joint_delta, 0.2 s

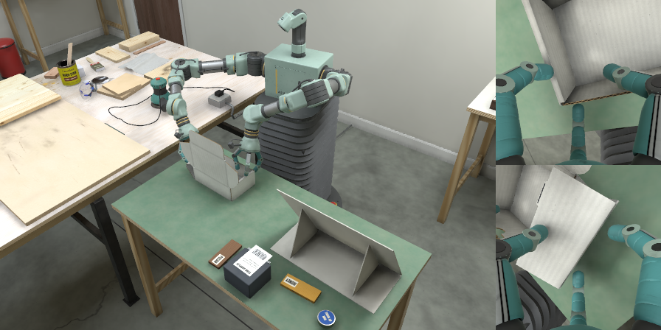R joints 90 59 -99 98 -83 55 -64, 543 -230 68, 25 58 -78, -13 -77 -62, 81, tips 0 -49 147, 42 24 146, -42 24 146. L joints 112 9 -122 104 -117 71 -12, 529 19 73, 37 3 -93, 3 -100 -2, 67, tips 0 42 144, 36 -21 143, -36 -21 144. Torso joints 280. Base. Camera 1721 837 1236, -65 -44 -62, -53 85 -4

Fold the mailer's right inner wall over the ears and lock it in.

R541467465541377476654478t500513498i484491497m516491497 L476507502485523485475485t500501500i484509500m500500500 B500500500
